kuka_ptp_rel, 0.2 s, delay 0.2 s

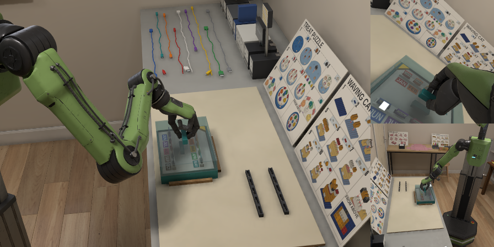R joints -6 37 120 -101 68, 397 -397 918, -4 -5 -100, 49 -87 3, 10, tips 13 34 123, 23 59 125, 6 60 125, -10 38 59. Torso joints 772. Base. Camera -725 -952 1789, 75 37 -55, 41 -91 -5

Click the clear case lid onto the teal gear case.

GRIP(12.7)
SET_thumb({thumb_x -0.4, thumb_y -11.8, thumb_z 3.5})
SET_index({index_x 0.6, index_y 6.9, index_z 2.0})
SET_middle({middle_x 0.2, middle_y 6.8, middle_z 2.5})
